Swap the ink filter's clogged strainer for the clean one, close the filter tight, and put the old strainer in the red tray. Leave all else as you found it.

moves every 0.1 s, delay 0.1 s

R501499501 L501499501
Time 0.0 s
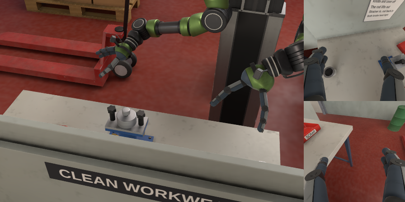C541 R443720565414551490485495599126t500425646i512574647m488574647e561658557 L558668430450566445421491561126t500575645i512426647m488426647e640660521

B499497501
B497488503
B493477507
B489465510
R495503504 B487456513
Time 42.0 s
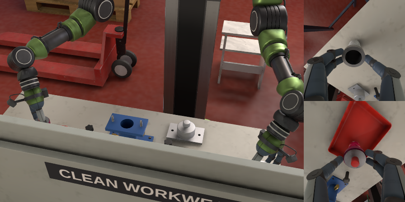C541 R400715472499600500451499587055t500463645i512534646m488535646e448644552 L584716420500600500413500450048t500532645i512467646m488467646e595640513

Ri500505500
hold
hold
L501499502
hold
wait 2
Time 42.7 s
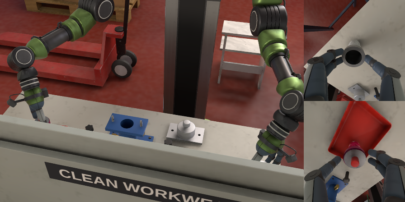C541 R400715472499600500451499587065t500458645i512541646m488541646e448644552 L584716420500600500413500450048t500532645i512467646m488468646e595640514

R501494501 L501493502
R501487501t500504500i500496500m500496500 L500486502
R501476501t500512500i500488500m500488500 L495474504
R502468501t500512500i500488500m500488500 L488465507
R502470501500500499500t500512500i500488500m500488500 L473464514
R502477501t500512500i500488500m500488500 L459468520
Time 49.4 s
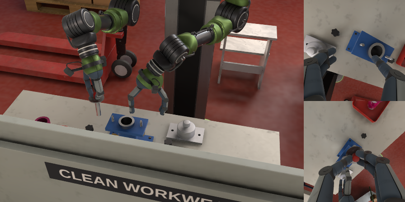C541 R455682470500600500451500587006t500489644i512512646m488512646e474655562 L495705475490596475401487492087t500552646i512448647m488448646e576658555

R552518500 L532511510488520504500
R536537501 L532511510488520504500
R519550501 L531510510488520503500
R507549501 L531511511488520503500
R501539501 L530511510488520503500
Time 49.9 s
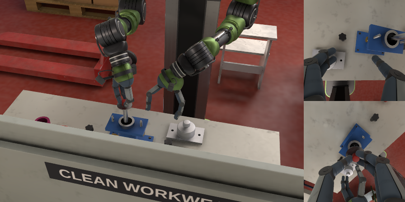C541 R476692469500600500451500587006t500489644i512512646m488512646e480657567 L509710479475590464405483525087t500552646i512448647m488448646e588661566

R500526501 L531512510488520503500
R500513501 L531511510488520503500
L532511511488520503500
L531511510488520503500
L531511510488520503500
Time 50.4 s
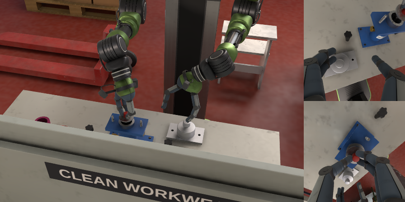C541 R476703469500600500451500587006t500489644i512512646m488512646e481658569 L522715483458581458418486555087t500552646i512448647m488448646e594661575

L531510509488520503500
L530511510488519502500
L526509509490517502500
L522508508492514502500
L519506506493512502500
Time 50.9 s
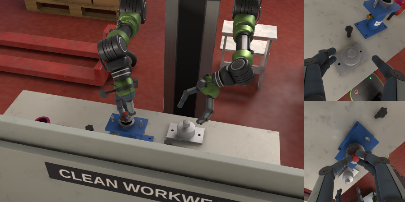C541 R476703469500600500451500587006t500489644i512512646m488512646e481658569 L535719486443571460438494578087t500552646i512448647m488448646e594661578

L516506505494510501500
L511504504496507500500
hold
hold
hold
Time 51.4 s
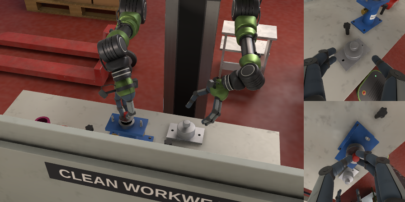C541 R476703469500600500451500587006t500489644i512512646m488512646e481658569 L541722488436567463449500586087t500552646i512448647m488448646e593661577

hold
Rt500512494m500487494
L500499500
R500499501
L500500500
hold
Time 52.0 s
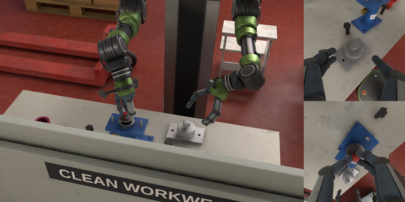C541 R476703469500600500451500587006t500489644i512511646m488512646e481658569 L541722488436567463449500586087t500552646i512448647m488448646e593661577

hold
L500499501
hold
R500501501t500512495m500489495 L499501500
R499503501t500511496i500491497m500489496 L497506499
R499506501 L493513496
R499507501t500510496m500490496 L488520494
R500507501i500492497 L484524491499499500500
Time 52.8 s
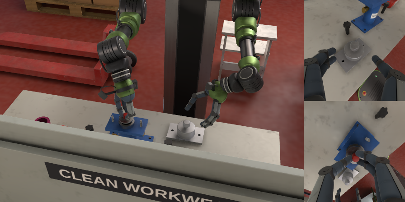C541 R476705469500600500451500587006t500488645i512511646m488512646e480658569 L539725487436567463449500586087t500552646i512448647m488448646e593661575

R500507501 L481526489
R500505501 L483522490
L487516493500500500500
L492509496t500493500i500508500m500509500
L496504498t500489500i500512500m500512500
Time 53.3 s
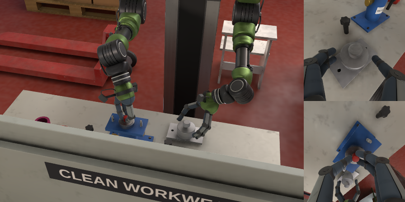C541 R476708469500600500451500587006t500488645i512511646m488512646e480658569 L532734483436567462449500586087t500552646i512448647m488448646e592661567

L498502500t500489500i500512500m500512500
Lt500489500i500512500m500512500
Lt500489500i500512500m500512500
L500499501t500498499i500501500m500502500
Lt500493498i500504499m500505499
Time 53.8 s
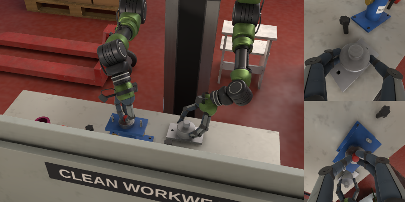C541 R476708469500600500451500587006t500488645i512511646m488512646e480658570 L531735482436567462449500586063t500541646i512461647m488461647e591661565

Lt500487498i500508499m500508499
Rt500505498i500496498m500495498 L500497501t500478495i500516497m500516497
Rt500501500i500499500m500499500 L500492501t500468491i500524495m500525495
Rt500499500i500502500m500502500 L500482501t500468491i500525495m500526495
Rt500497500i500503500m500503500 L500469500t500467491i500528494m500529494
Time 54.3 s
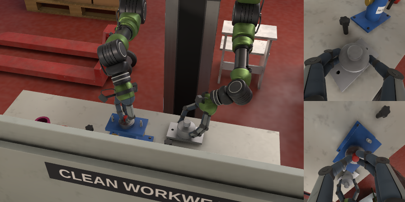C541 R476708469500600500451500587008t500487645i512512646m488513646e480658569 L531734482436567462449500586061t500539645i512461647m488460647e591661565

R500496502t500496500i500504500m500504500 L498458500
R500491502t500492500i500508500m500508500 L494447500
R497482503t500492500i500508500 L486443498
R492473503t500491500i500509500m500509500 L475445495
R478476506 L464453492
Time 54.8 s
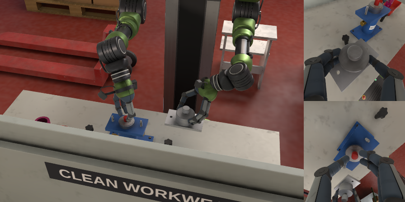C541 R475704469500600500451500587025t500478645i512520646m488521646e480658570 L528715482437567462449500586061t500539645i512461647m488461647e592661571

R461492510t500496500 L454461489499500501500
R447509514500499500500i500502500 L448469489
R440518516 L444473488
R440523516 L443477488499500500500
R444528515 L443477488
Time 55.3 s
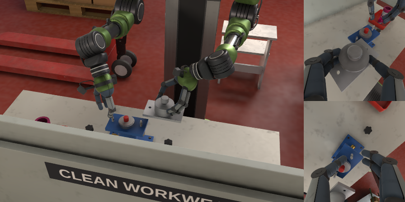C541 R456704474501600500451500587035t500473645i512525646m488526646e477658570 L507700477436567461449500586061t500539645i512461647m488461647e589660563

R455535513 L444478488
R468540509 L444478488
R482537505 L450487489499500501500
R492529503 L459500491
R498517502 L473511494
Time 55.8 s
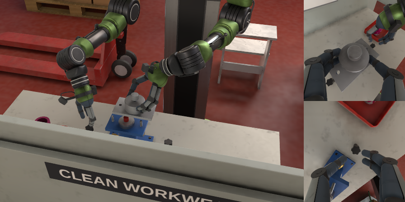C541 R440719478501600500451500587035t500473645i512526646m488526646e472657570 L482692471437567461448501586061t500539645i512461647m488461647e578657551

L486515498499501500500
L496511500
R502499501 L501506501
hold
hold
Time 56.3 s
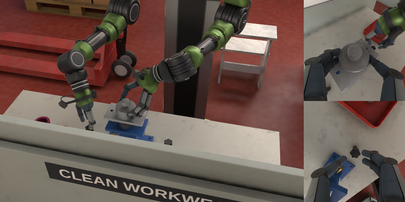C541 R440723478500600500451500587035t500473645i512526646m488526646e472657570 L477697470436566461449502586061t500539645i512461647m488461647e573655547

hold
hold
R501499501
L502498502
hold
L502498502
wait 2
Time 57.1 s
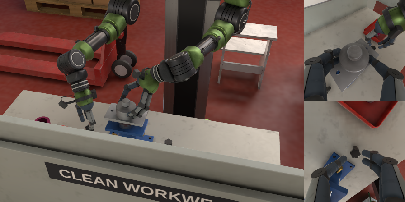C541 R439723478500600500451500587035t500473645i512526646m488526646e472657570 L477697470436566461449502586061t500539645i512461647m488461647e573655547

R501503501 L501502501501498499500
R501507501 L500506502
R501513501 L500510502501498499500
R502517502 L500513502
R502517502 L501515501500499499500
R502512502t500503500i500497500m500496500 L501516501
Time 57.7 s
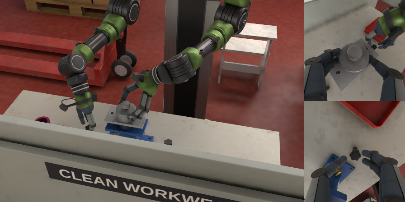C541 R439727478500600500451500587035t500473645i512526646m488526646e471657569 L477701470438568460447502585061t500539645i512461647m488461647e573655547

R501506501t500504500i500496500 L501514501
R501503501t500504500m500496500 L501511501
Rt500504500i500496500m500496500 L502506501
Rt500504500i500496500m500496500
Rt500504500i500496500m500496500 L502499501
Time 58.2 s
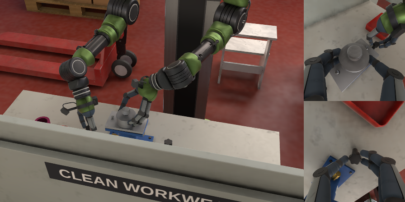C541 R440731479500600500451500587027t500478645i512522646m488522646e471657569 L477707470439568460447502585061t500539645i512461647m488461647e572655546

Rt500504499i500497499m500497499
Rt500516494i500489496m500488496
Rt500526487i500481492m500480492
Rt500526486i500479491m500478491
Rt500525487i500478491m500477490
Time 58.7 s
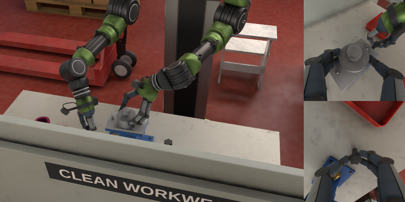C541 R440731479500600500451500587020t500482644i512519646m488520646e471657569 L477708470439568460447502585061t500539645i512461647m488461647e572655546

R502498501t500525488i500477491m500476490
Ri500476490m500475489
Rt500526487
hold
hold
R501493501 L501499501t500483497i500515498m500515498
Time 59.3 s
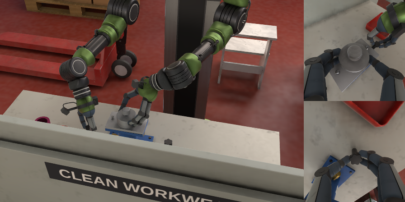C541 R440730479500600500451500587020t500483643i512519646m488520646e471657569 L477708470439568460447502585061t500539645i512461647m488461647e572655546

R502486501500499501500 Lt500499500i500501500m500501500
R504473501500497501500 Lt500501500i500499500m500499500
R508463500500494500500 L502497502t500502500i500497500m500497500
R514456498500488500500 L506494504t500503500i500497500m500497500
R520455496500483500500 L510490507t500508500i500492500m500492500
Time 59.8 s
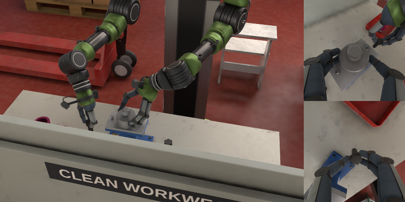C541 R441721478500600500447500585020t500483643i512519646m488520646e472657570 L477707470439568460447502585067t500542645i512458647m488458647e572655546

R524458496500479500500 L517483512t500512501i500490500m500490500
R525461495500477500500 L522478515t500494501i500505500m500505500
R525464496500477500500 L524477514502497500500t500487501i500511500m500511500
R526464496501477500500 L524482510504494500500t500489500
R526464495501477499500t500525488m500474489 L521491503507489499500t500488500i500512500m500512500
